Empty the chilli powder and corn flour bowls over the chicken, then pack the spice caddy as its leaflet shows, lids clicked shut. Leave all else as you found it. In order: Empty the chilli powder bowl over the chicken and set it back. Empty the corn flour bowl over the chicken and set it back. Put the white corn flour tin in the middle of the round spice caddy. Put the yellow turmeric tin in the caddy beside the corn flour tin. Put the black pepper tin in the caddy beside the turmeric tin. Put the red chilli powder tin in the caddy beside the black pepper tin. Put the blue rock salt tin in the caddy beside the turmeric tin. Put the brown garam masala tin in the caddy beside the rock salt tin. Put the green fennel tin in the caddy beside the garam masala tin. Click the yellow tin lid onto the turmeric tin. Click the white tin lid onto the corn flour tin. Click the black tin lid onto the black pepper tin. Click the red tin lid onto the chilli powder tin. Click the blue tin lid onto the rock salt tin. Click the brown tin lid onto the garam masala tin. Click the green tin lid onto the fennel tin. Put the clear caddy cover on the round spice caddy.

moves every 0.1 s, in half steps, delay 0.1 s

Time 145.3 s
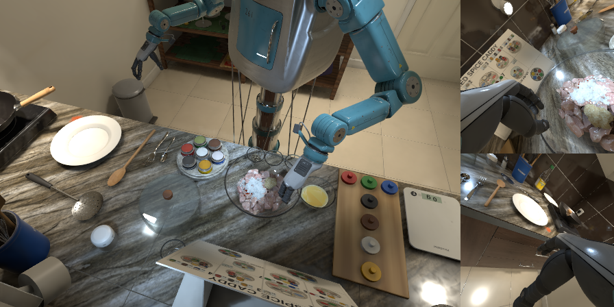C551 R406673510500600500421500438096t515488623i521606624m504606625e476624576 L546670348500600500558500582022t515472624i524435625m506434625e621620408

L554502450500462498500
L554502448500460498500
L554500448498460500500
L556502448498462500500
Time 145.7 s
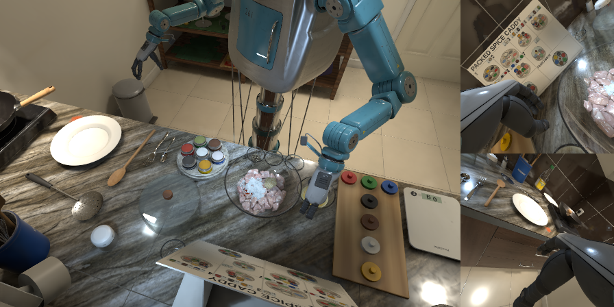C551 R406673510500600500421500438096t515488623i521606624m504606625e476624576 L557670337500600501532500595022t515472624i524435625m506434625e619622410

L557502446498462498500
L559504446500462498500
L559504444500462500500
L561504445500462500500
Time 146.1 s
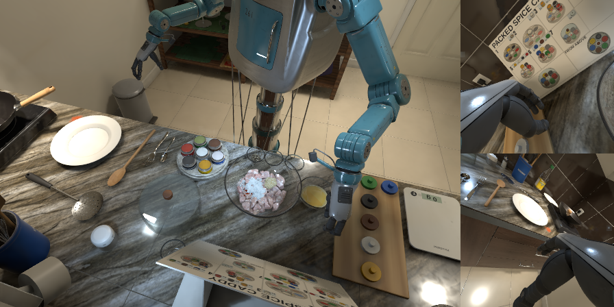C551 R406673510500600500421500438096t515488623i521606624m504606625e476624576 L570671326500600501505499600022t515472624i524435625m506434625e616624408

L561506443498462500500
L563508441498462498500
L566508439498462498500
L566512437500462498500
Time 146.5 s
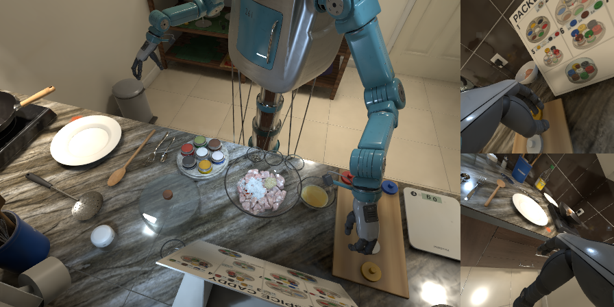C551 R406673510500600500421500438096t515488623i521606624m504606625e476624576 L583673314500600500477500597022t515472624i524435625m506434625e611624403

L568518437500462500500
L559524444498466500500
L541532462498476498500
L522528480498486498500
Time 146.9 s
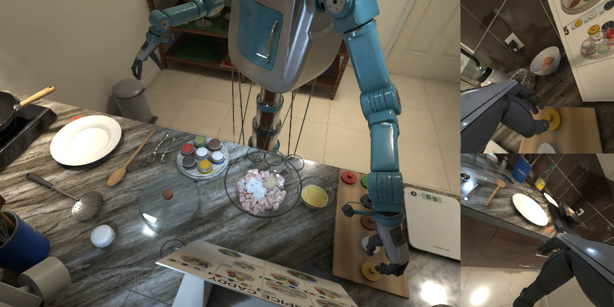C551 R406673510500600500421500438096t515488623i521606624m504606625e476624576 L595678303500600501455499589022t515472624i524435625m506434625e604623395

L507514491
hold
hold
L500500500500500500500
hold
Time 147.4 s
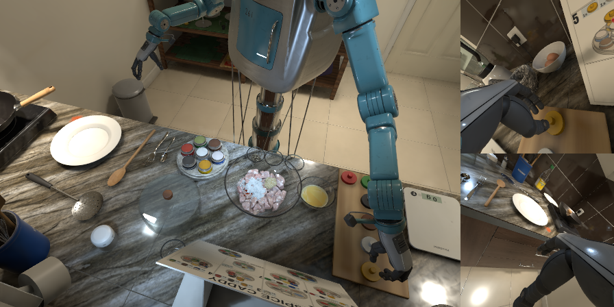C551 R406673510500600500421500438096t515488623i521606624m504606625e476624576 L596680302500600500452500588022t515472624i524435625m506434625e603623394

hold
L500518500
L500538500
L500546502
L498540500
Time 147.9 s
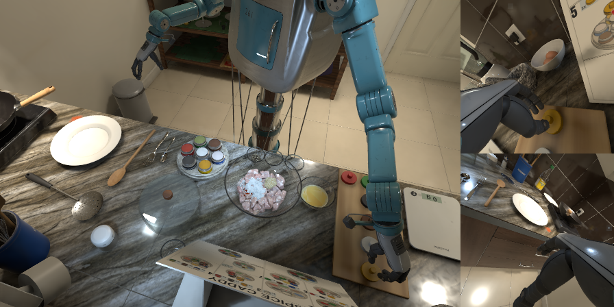C551 R406673510500600500421500438096t515488623i521606624m504606625e476624576 L596685302500600500452500588022t515472624i524435625m506434625e600623393

L500524500
L500508500
hold
Lt500498500i500502500m500502500
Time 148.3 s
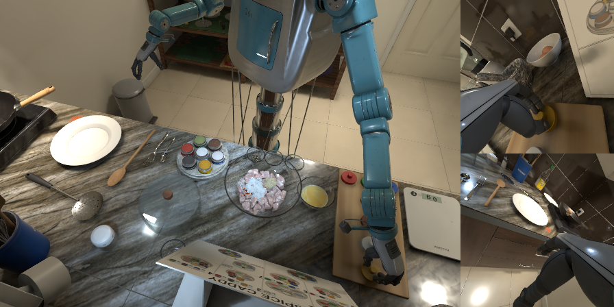C551 R406673510500600500421500438096t515488623i521606624m504606625e476624576 L596689302500600500452500588022t515472624i524435625m506434625e599624393

L500500500t500495500i500504500m500504500
hold
Lt500496500i500504500m500504500
Lt500496500i500504500m500504500
Li500504500m500504500
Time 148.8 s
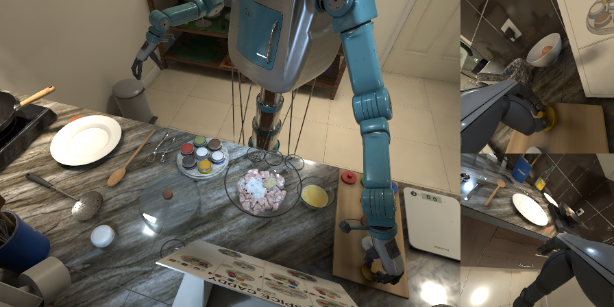C551 R406673510500600500421500438096t515488623i521606624m504606625e476624576 L596689302500600500452500588013t516467624i524439625m506439625e599624393

Lt499496500i500504500m500504500
Lt500499500i499500500m501500500
Lt500493498i499502499m500502499
L500502500t501488496i499505498m500505498
Lt501485494i499507497m499507496
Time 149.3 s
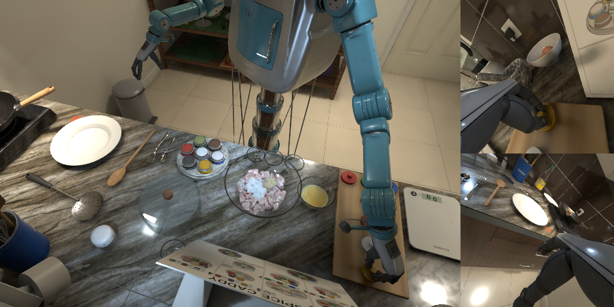C551 R406673510500600500421500438096t515488623i521606624m504606625e476624576 L596689302500600500452500588008t515464624i523441625m507441625e599624393

Lm499507497
Lt501486495i499508498m499508497
Lm500507497
hold
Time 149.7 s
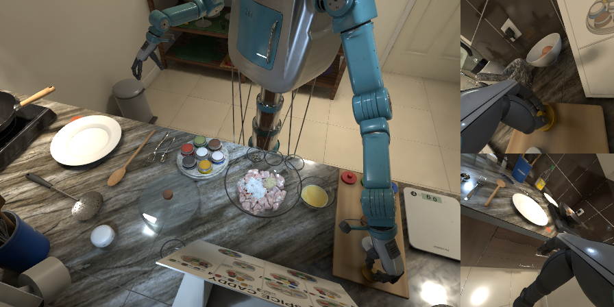C551 R406673510500600500421500438096t515488623i521606624m504606625e476624576 L596689301500600500452500588007t516464624i524442625m506441625e599624393

hold
L500488500
L498474502
L487450511500508500500e531494512
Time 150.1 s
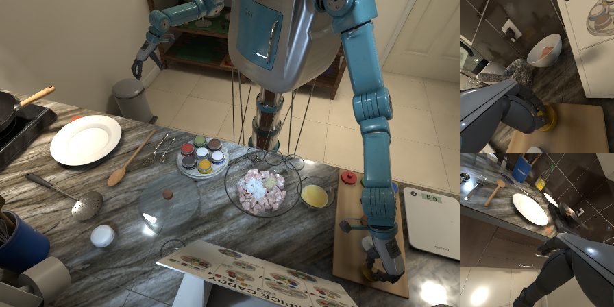C551 R406673510500600500421500438096t515488623i521606624m504606625e476624576 L596687302500600500452500588007t516464624i524443625m506441625e600624394

L469436523500518500500
L447434540500524500500
L427446554500528500500
L414460562502530500500
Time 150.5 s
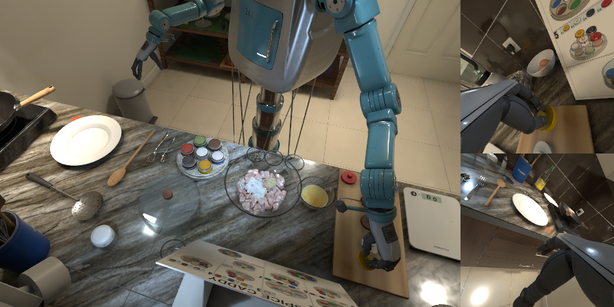C551 R406673510500600500421500438096t515488623i521606624m504606625e476624576 L586674309500600499467501594007t516464624i524443625m506441625e608624400

L410470566502532500500
L407478568502534502500
L405484567502534502500e508508517
L405490569502534500500
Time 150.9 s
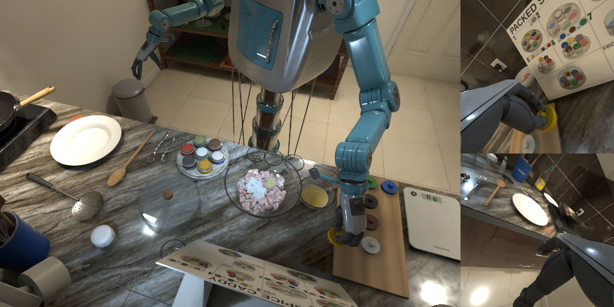C551 R406673510500600500421500438096t515488623i521606624m504606625e476624576 L567668323500600500490500599007t516464624i524443625m506441625e610626405

L405492569502536500500
L405494569502538500500
L405496567500538502500
L407498568500538502500
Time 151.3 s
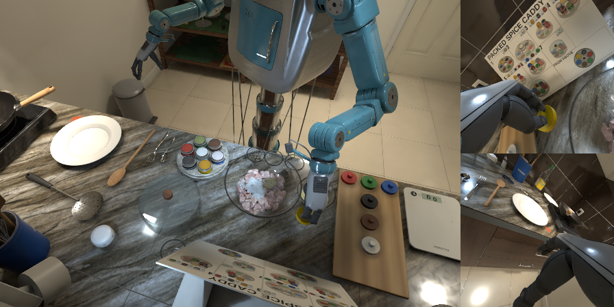C551 R406673510500600500421500438096t515488623i521606624m504606625e476624576 L547667337500600500517500599007t516464624i524443625m506441625e608629407

L407498568502536500500
L407498568502536500500
L407500568502538500500
L407500568502538502500e467506490
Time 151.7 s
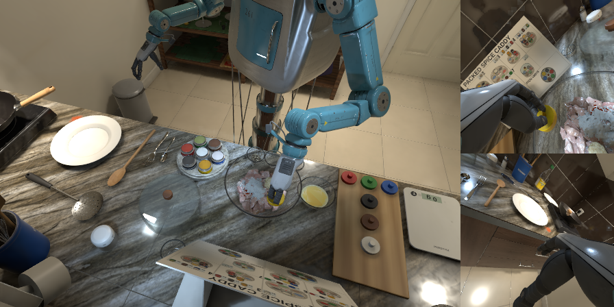C551 R406673510500600500421500438096t515488623i521606624m504606625e476624576 L527667352501600500543500591007t516464624i524443625m506441625e602631406

L407500568500536502500e461508489
L407500568500536502500
L405500569502536500500
L405500567502534500500
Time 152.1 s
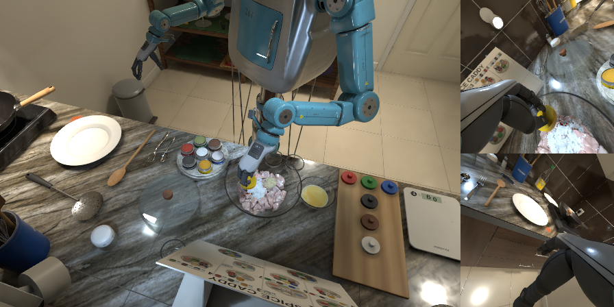C551 R406673510500600500421500438096t515488623i521606624m504606625e476624576 L507667366500600500565500576007t516464624i524443625m506441625e592633404

L407502568500534500500
L409504568500534502500
L410510566502532502500
L412524564502530500500
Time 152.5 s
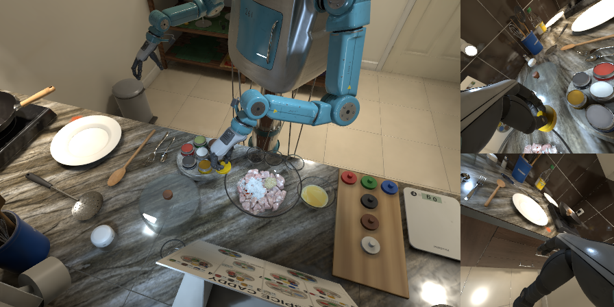C551 R406673510500600500421500438096t515488623i521606624m504606625e476624576 L488668380500600500581500558007t516464624i524443625m506441625e578636405

L419536559500526500500
L445546540500520502500
L473546521500514502500
L493530507
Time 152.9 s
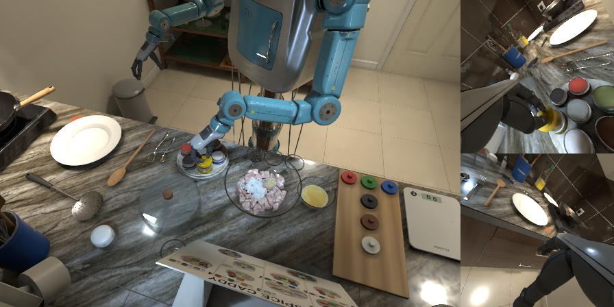C551 R406673510500600500421500438096t515488623i521606624m504606625e476624576 L475677389501600500589500545007t516464624i524443625m506441625e569637407

Lt502486495i498507497
L500502500
hold
hold
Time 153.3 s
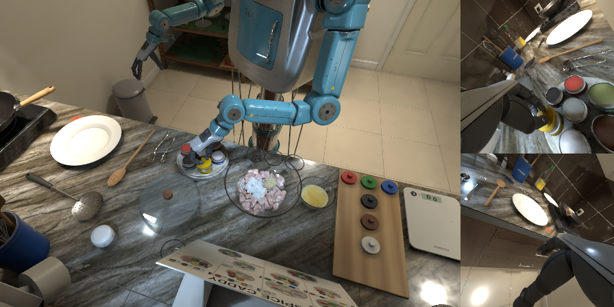C551 R406673510500600500421500438096t515488623i521606624m504606625e476624576 L475678389500600500590500544007t516464624i524443625m506441625e569637408

hold
L502510500500502500500
L504518502
L504522502
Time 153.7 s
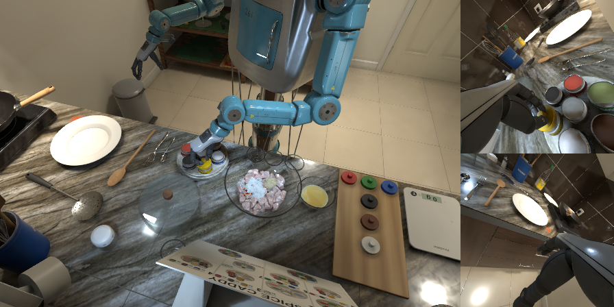C551 R406673510500600500421500438096t515488623i521606624m504606625e476624576 L475680389500600500590500544007t516464624i524443625m506441625e569637408

L502520500
L500520500
L500524500
L502526500
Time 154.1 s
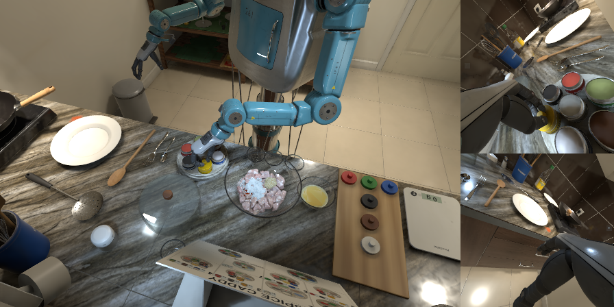C551 R406673510500600500421500438096t515488623i521606624m504606625e476624576 L475682389499600499590501544007t516464624i524443625m506442624e570637408

L502522500
L502514500
L502504500
L502494500
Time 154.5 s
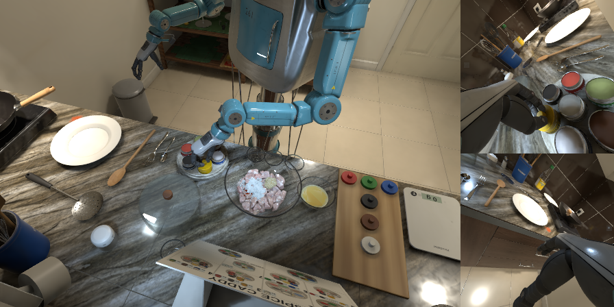C551 R406673510500600500421500438096t515488623i521606624m504606625e476624576 L476682389500600500590500544007t516464624i524443625m506442624e570637408

L500486500
L500486500
hold
hold
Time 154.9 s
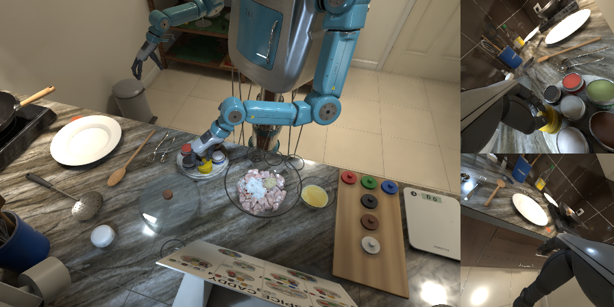C551 R406673510500600500421500438096t515488623i521606624m504606625e476624576 L476680389500600500590500544007t516464624i524443625m506442625e570637408

hold
L500506500
L500510500t500489497i499505499m500505498
Lt500496499i500502499m500502499
Lt500501500i500499500m500499500
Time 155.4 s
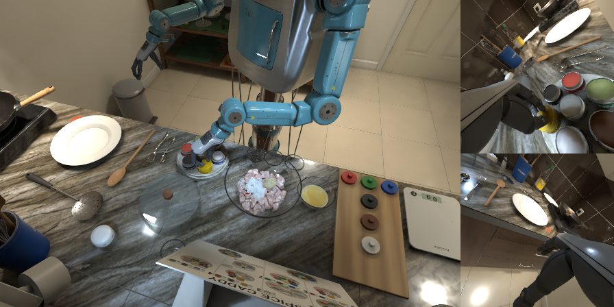C551 R406673510500600500421500438096t515488623i521606624m504606625e476624576 L476681389500600500590500544008t516464624i524442625m507441625e570637408

Lt500501500m500499500
Lt500502500i500498500m500498500
Lt500502500i500498500m500498500
Lt500504500i500496500m500496500
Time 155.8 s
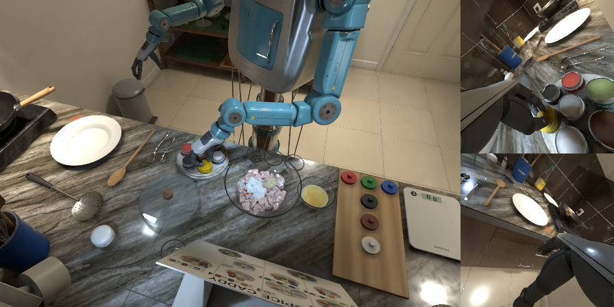C551 R406673510500600500421500438096t515488623i521606624m504606625e476624576 L476681389500600500590500544012t516467624i524440625m507439625e570637408

Lt500503500m500497500
Li500497500
Lt500502500i500498500m500499500
Lm500499500
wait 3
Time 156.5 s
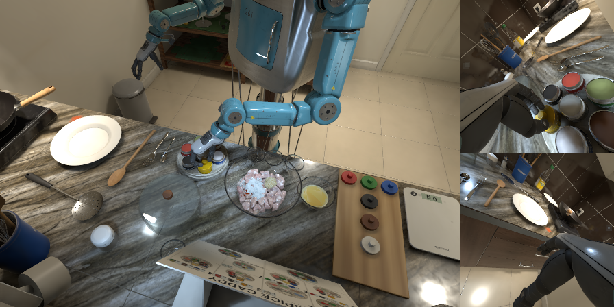C551 R406673510500600500421500438096t515488623i521606624m504606625e476624576 L476681389500600500590500544020t516471624i524436625m507436625e570637408

L500482500
L504464498500498500500t500501500i499499500m500499500
L530456483500490500500
L561462465500480500500i500499500
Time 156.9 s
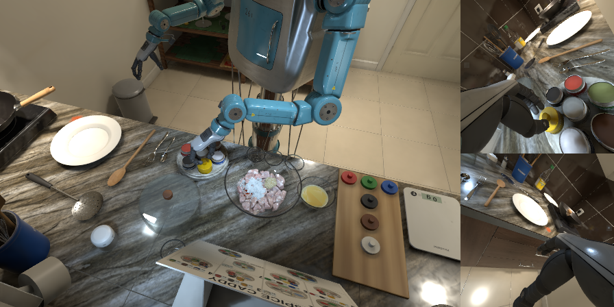C551 R406673510500600500421500438096t515488623i521606624m504606625e476624576 L478675388500600500589500546021t515471624i524435625m507435625e571637407

L584472452500474500500
L595482447500472500500
L599490447500468500500
L599494445500466498500
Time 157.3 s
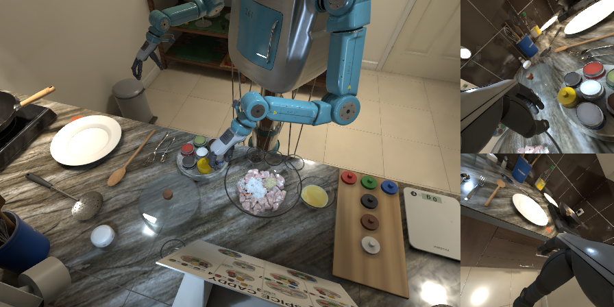C551 R406673510500600500421500438096t515488623i521606624m504606625e476624576 L497671378499600500577501564022t515471624i524435625m507435625e587635407

L599496445500466498500e572482500
L599498445500466498500
L599500445500464500500
L599500445500464500500
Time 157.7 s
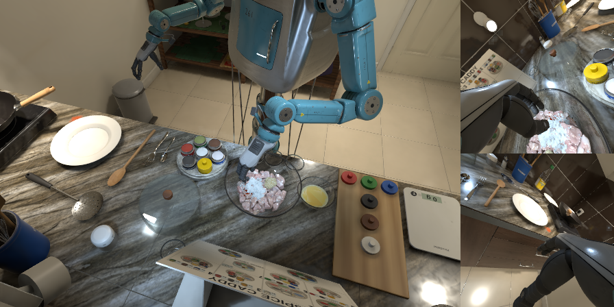C551 R406673510500600500421500438096t515488623i521606624m504606625e476624576 L518670366500600500559500581022t515471624i524435625m507435625e602632408

L599500445500462498500
L599500443498462498500
L599502443498462498500
L599502445500462500500
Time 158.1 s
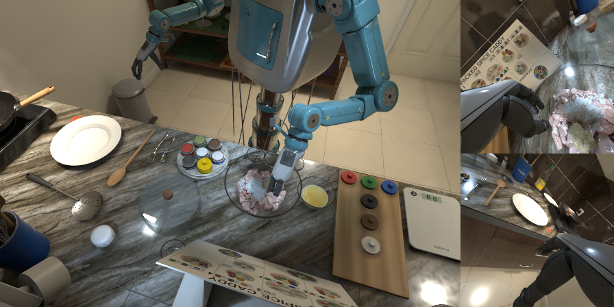C551 R406673510500600500421500438096t515488623i521606624m504606625e476624576 L539670354500600500534500594022t515471624i524435625m507435625e612628412

L599502445500462500500
L599502445500462498500
L599502445500462498500e521488509
L599504445498464498500e518488504
